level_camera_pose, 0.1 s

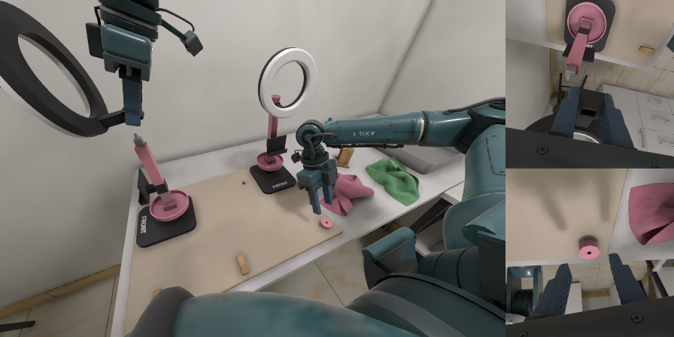R 200 389 302, 28 89 -36, 78 1 62, 45. L -207 117 286, -33 94 -12, 39 2 -92, 25. Base. Head -24 40. Camera 466, 0 64 77, 100 0 0
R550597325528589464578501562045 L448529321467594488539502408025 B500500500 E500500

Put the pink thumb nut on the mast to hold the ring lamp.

L442534326456588481539500408000
